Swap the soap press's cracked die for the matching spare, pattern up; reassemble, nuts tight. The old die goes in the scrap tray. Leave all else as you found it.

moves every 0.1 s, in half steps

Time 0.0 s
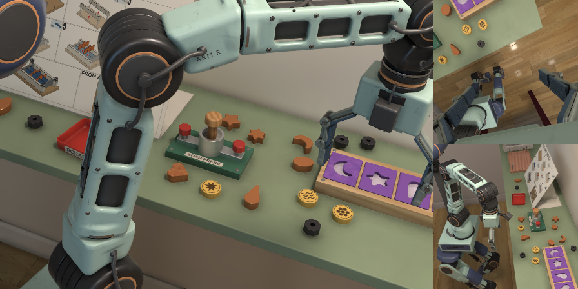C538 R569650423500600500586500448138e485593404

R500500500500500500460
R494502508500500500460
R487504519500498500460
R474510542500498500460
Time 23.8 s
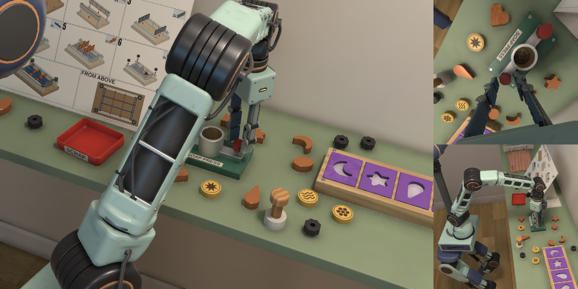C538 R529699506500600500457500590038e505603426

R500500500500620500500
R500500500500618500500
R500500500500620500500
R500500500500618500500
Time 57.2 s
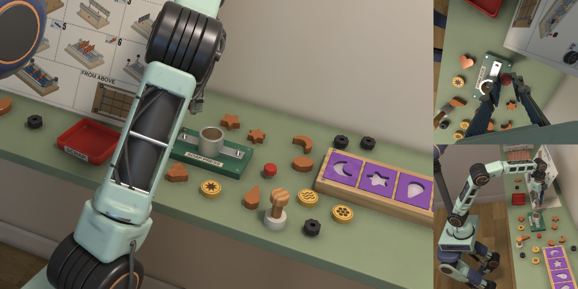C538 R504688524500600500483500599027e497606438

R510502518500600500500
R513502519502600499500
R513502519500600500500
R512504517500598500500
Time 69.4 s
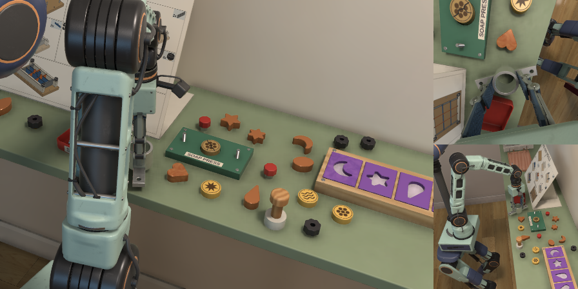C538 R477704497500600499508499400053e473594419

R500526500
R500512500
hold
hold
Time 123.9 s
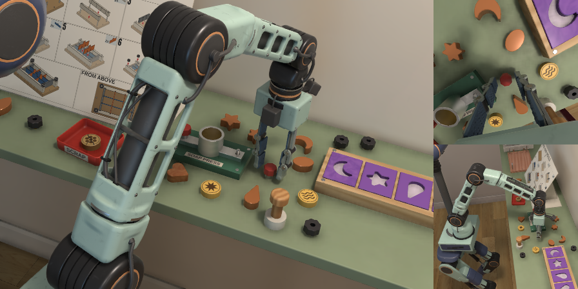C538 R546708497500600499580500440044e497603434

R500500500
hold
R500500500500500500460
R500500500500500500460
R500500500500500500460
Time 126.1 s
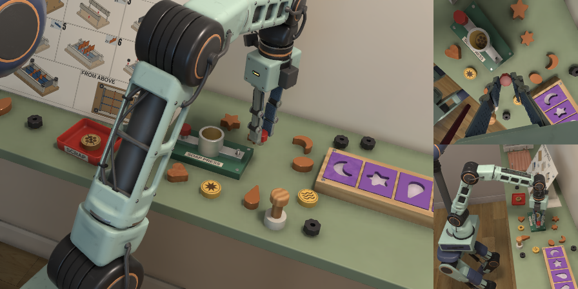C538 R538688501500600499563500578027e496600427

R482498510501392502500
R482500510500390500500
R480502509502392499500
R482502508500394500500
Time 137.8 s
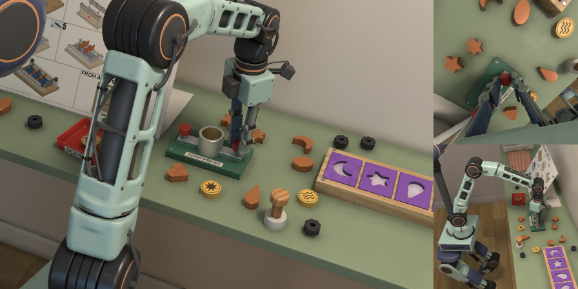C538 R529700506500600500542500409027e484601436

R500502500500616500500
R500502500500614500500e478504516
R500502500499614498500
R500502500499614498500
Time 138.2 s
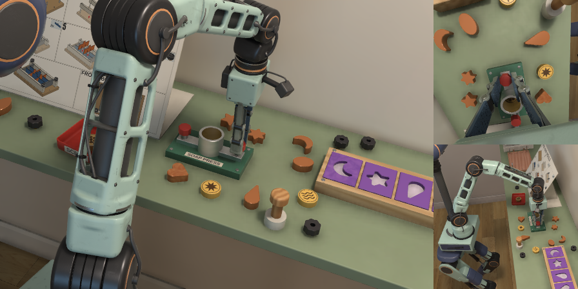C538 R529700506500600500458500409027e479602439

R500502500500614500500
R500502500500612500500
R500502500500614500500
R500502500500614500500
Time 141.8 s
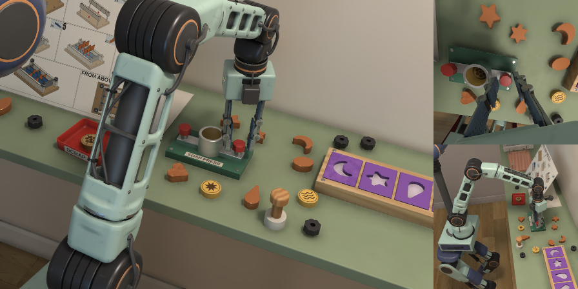C538 R529700506500600500600500509037e489601433

R500500500500386500500
R500500500500386500500
R500500500500386500500
R500500500500388500500
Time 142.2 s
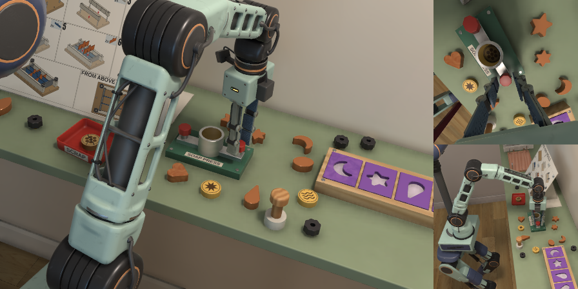C538 R529700506500600500549500587037e491601432

R500500500500386500500
R500500500500394500463
R500500500500432500500
R500500500
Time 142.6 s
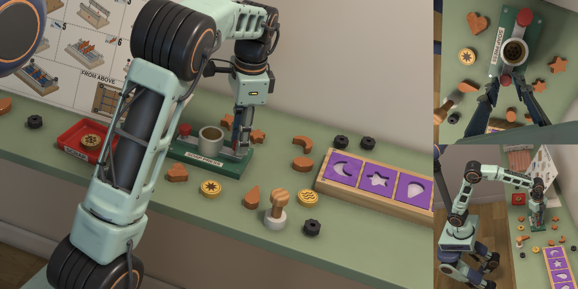C538 R529700506500600500480500598029e494601431

hold
hold
hold
hold
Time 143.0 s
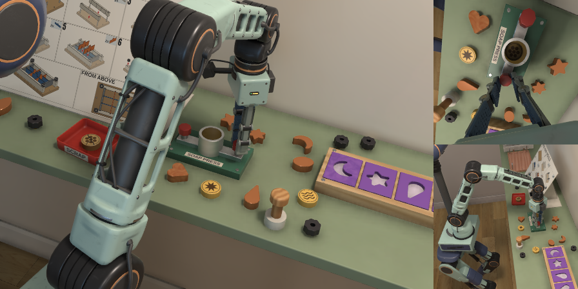C538 R529700506501600500479500598027e494601431

hold
R500500500501544502500
R500500500501588502500
R500500500500604500500
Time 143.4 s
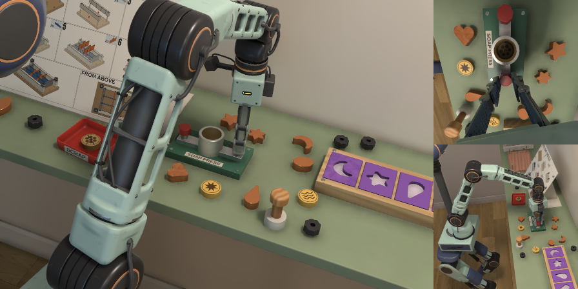C538 R529700506500600500521500598027e493601431

R498500501500606500500
R498500501500606500500
R500500500500606500500
R500500500500606500500
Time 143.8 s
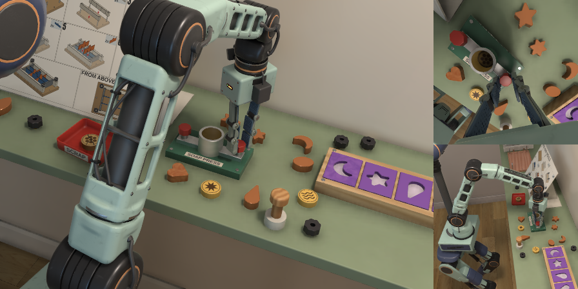C538 R529700506500600500585500553027e490601433

R500500500500606500500
R500500500500606500500
R500502500500606500500
R500502500500604500500
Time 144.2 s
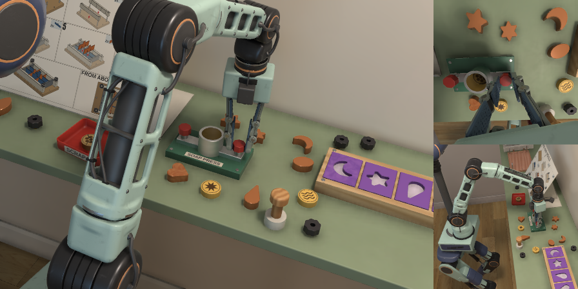C538 R529700506500600500597500476027e487601434

R500502500500606500500
R500502500500606500500
R500502500500606500500
R502502499500606500500
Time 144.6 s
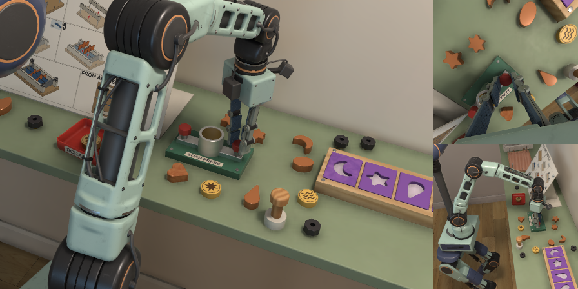C538 R529700506500600500550500414027e485601436

R502502499500604500500e481504513
R502502499499606498500
R502502499499606498500
R502502499500606500500
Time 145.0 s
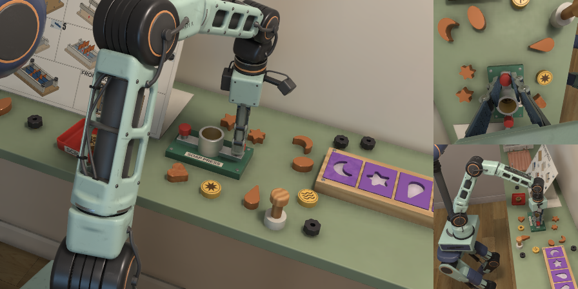C538 R529700506500600500474500403027e481602438

R502502499500606500500
R502502499500606500500
R501502497499606498500
R501502497499606498500
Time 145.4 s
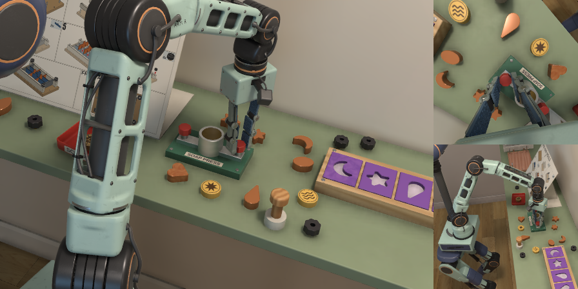C538 R529700506500600500413500451027e478603440

R501502497500606500500
R501502497500606500500
R501502497497606499500
R501502497498606501500
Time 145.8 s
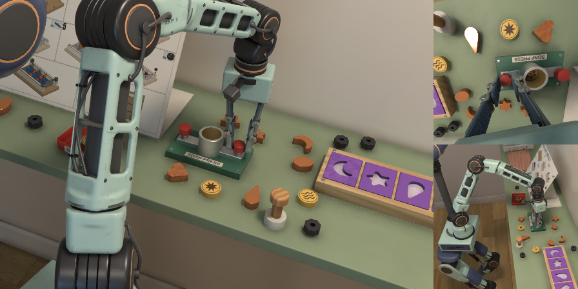C538 R529700506500600500404500528027e474604443

R501502497500598500500e471512522
R500500500500496500500e500500500
hold
hold
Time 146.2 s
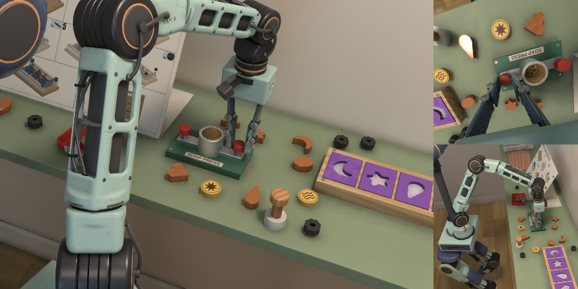C538 R529700506500600500407500537027e473604444

hold
hold
R500500500500496500510
R500500500500496500507
R500500500500498500500
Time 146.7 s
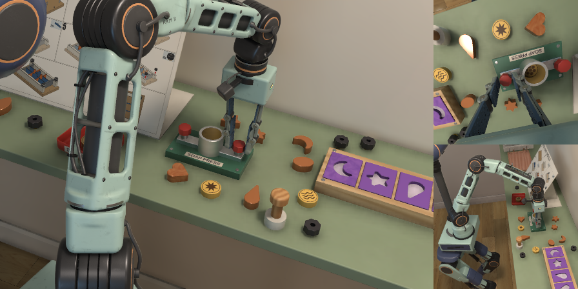C538 R529700506500600500407500536035e473604444

hold
hold
R500488500
R500470500
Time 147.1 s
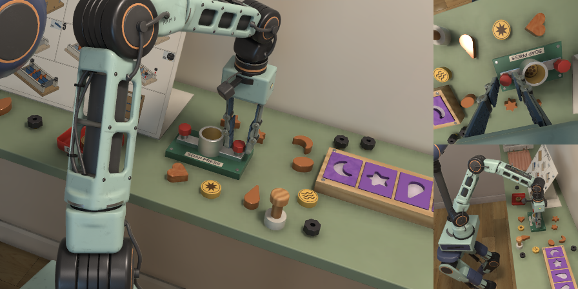C538 R529699506500600500406500535034e473604443

R504446488500488500500
R511428475500470500518
R522436451500442500500
R531464429500416500500
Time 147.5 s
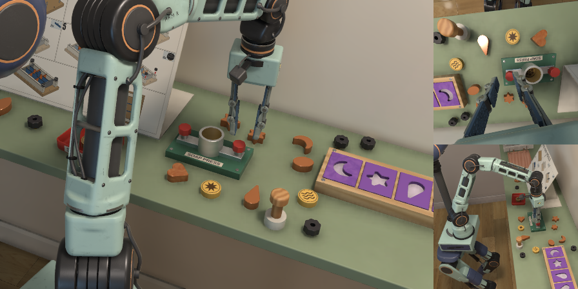C538 R531686500500600500401500513040e474600435

R533486415498400501500
R535496415498398501500
R534500417498398501500
R535500415498398501500
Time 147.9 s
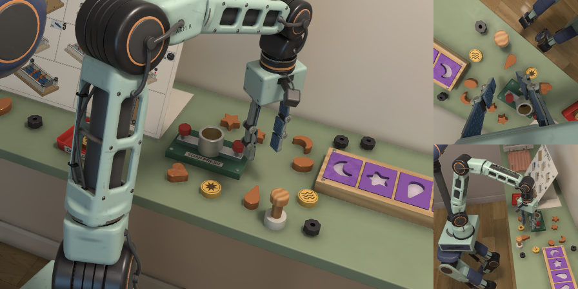C538 R539685482500600500419500441052e478595421

R535500415498400501500
R532502420500404500500
R524508439500424500500
R515516463498454501500
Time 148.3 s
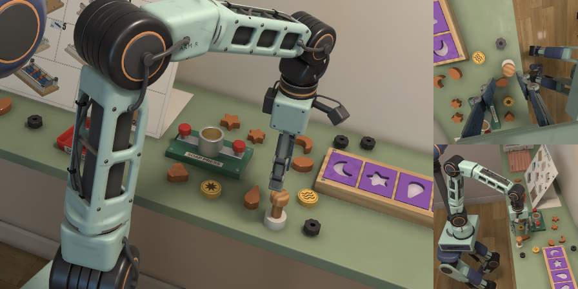C538 R546685465500600501475501403052e479593412

R508516485497478499500
hold
hold
hold
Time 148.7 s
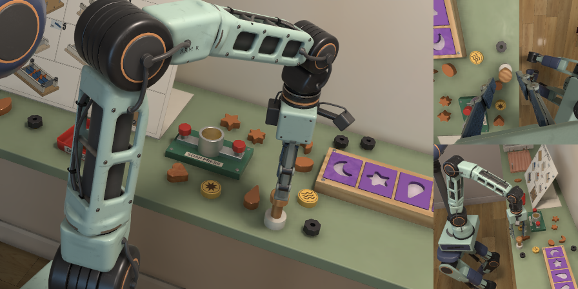C538 R547687463500600500485500401052e479593412

R501514502
R500530500
R500540500
R500540500
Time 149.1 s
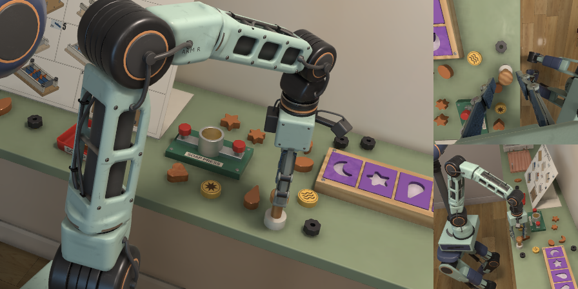C538 R547692463500600500485500401052e480594414

R500526500500500500500
R500510500
hold
R500500500500500500460
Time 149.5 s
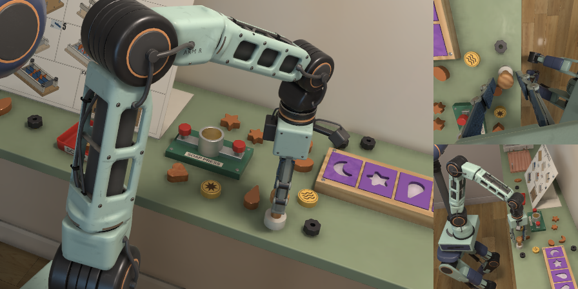C538 R547696463500600499485499401052e481594415

R500500500500500500460
R500500500500500500460
R500500500500500500460
hold
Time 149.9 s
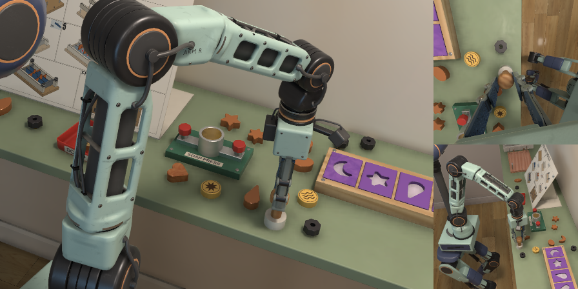C538 R547696463500600499485499401035e481594415

hold
hold
hold
R500490500
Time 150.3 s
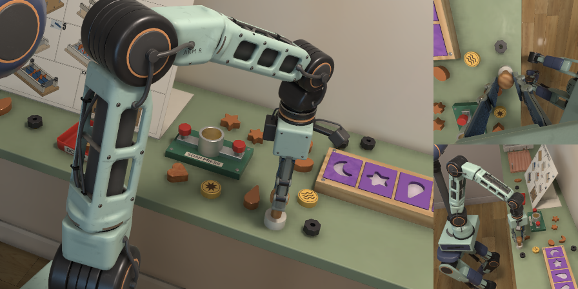C538 R547696463500600499485499401034e481594415

R500476500
R501450502
R496428508500496500500
R482420527501478502500
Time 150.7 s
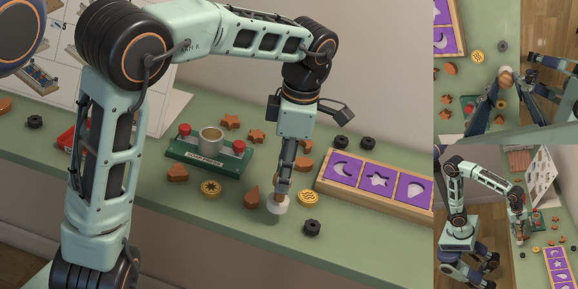C538 R546684464500600500488500401034e479593412

R464430552499460503500
R451458575498446501500
R442486587500436500500
R439500590501432502500
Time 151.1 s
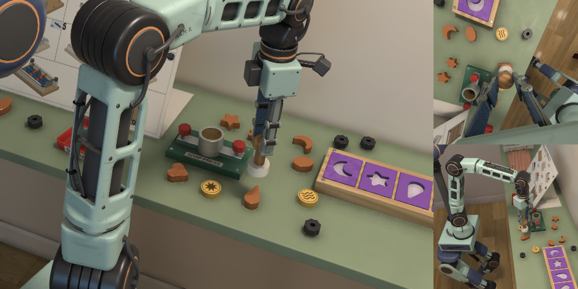C538 R536676478500600499524499403034e478594414

R440500592501432502500
R440502592503432501500
R439502590503432501500
R440500587502434499500e491516549
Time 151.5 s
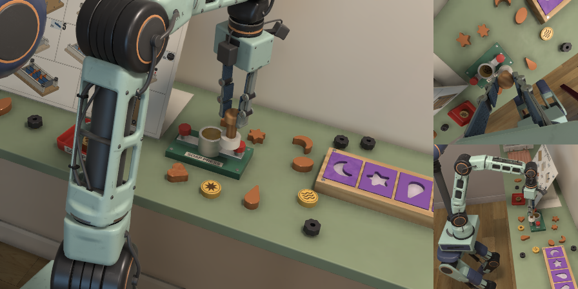C538 R523676498500600499569500428034e478596424

R447502581502438499500e491516549
R460512557501456502500
R480520530501476502500
R493514511
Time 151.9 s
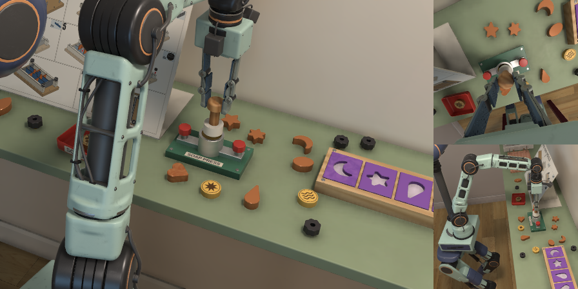C538 R514679511500600499589500455034e477599433

hold
hold
hold
R502502499
R501504502
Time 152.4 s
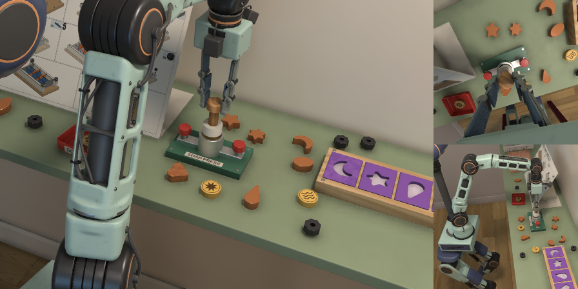C538 R514679511500600499590500456034e477599433

R501506502
R500508500
R500510500
R500510500
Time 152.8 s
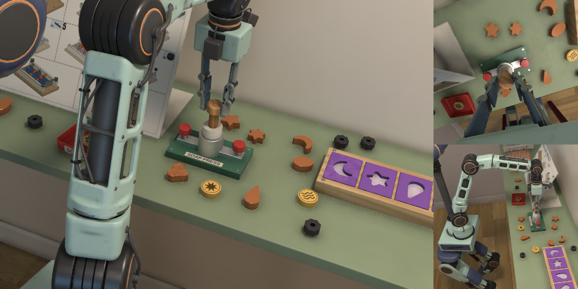C538 R514681511500600499590500456034e477599433

R500512500
R500510500
R500510500
R500510500
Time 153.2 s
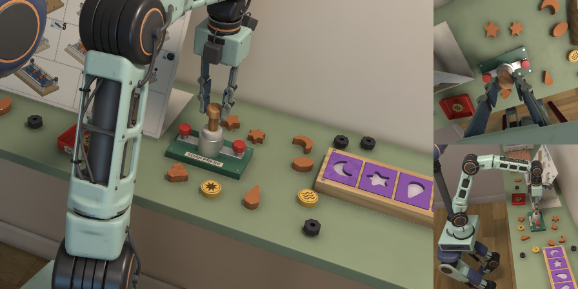C538 R514683511500600499590500456034e477599434

R500512500
R500510500
R500510500
R500510500
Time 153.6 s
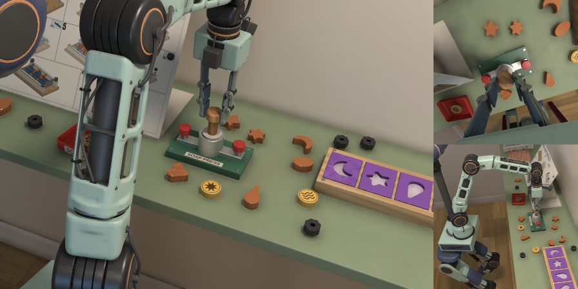C538 R514686511500600499590500456034e477600434

R500510500
R499510498
R499510498
R500508500
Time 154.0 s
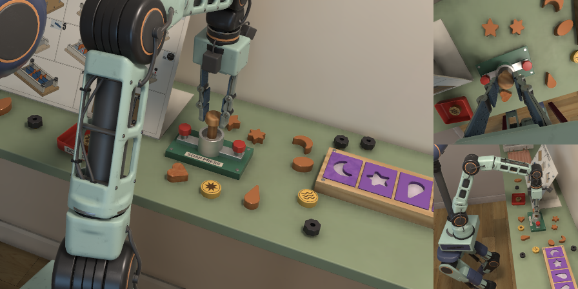C538 R514688511500600500590500456034e477600434

R500506500
hold
R500500500
hold
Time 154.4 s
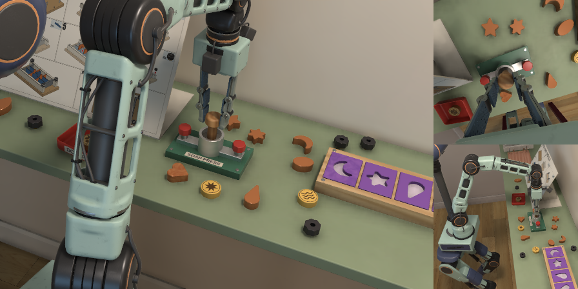C538 R514689511500600499590500456034e477600435

hold
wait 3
R500500500500500500518
hold
hold
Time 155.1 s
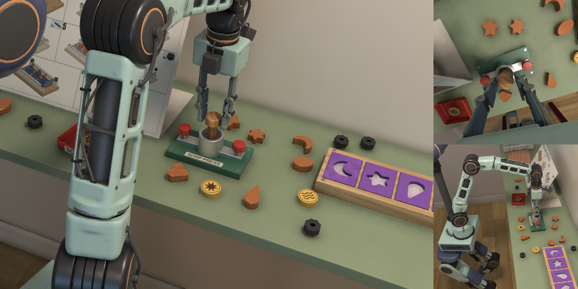C538 R514689511500600499590500456047e477600435

hold
hold
R500486500
R500466500500500500527
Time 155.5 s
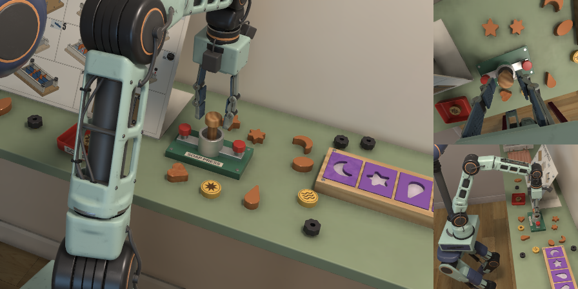C538 R514686511500600499590500456053e477600434

R499444498
R497430492
R492426477
R484432457
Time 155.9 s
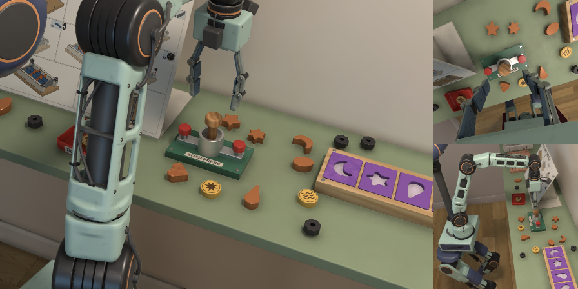C538 R513672508500600500590500456080e476598430

R477448444
R476462440
R482476451
R487486468
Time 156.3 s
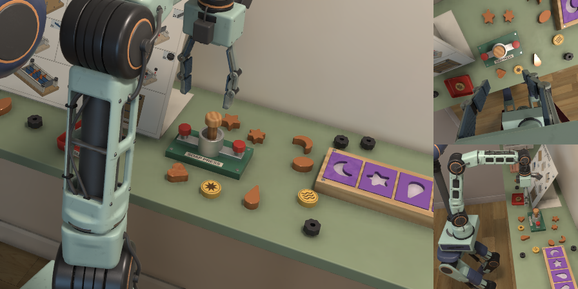C538 R508664496500600500590500456080e474594416

R495494485
R498498494
hold
hold
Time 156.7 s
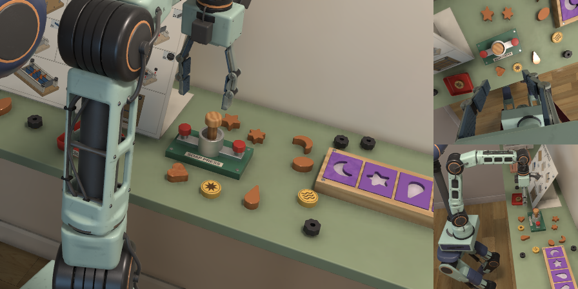C538 R508663495499600500590500456080e474593414

hold
hold
hold
hold
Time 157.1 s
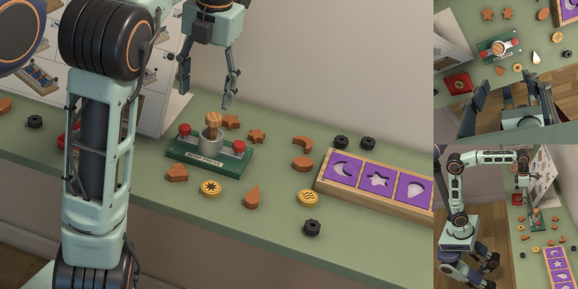C538 R508664495499600499590500456080e474593414

hold
hold
hold
hold
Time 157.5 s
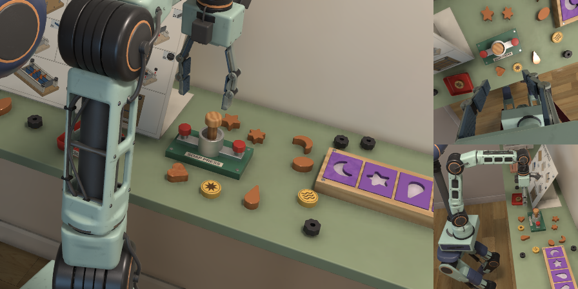C538 R508664495499600499590500456080e474593414

done
